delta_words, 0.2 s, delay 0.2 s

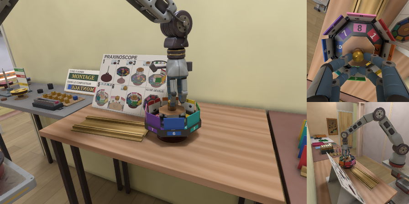R 72 241 610, 1 100 0, -8 1 100, 22, tips 18 -18 147, 18 20 146, -18 7 143, -18 -7 143. Base. Camera 380, -2 37 93, 100 5 0

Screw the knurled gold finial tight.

R left 7 near 15 tipaway 1 cw 55 close 15t500509497i500487496m500501500r500500500 B500500500
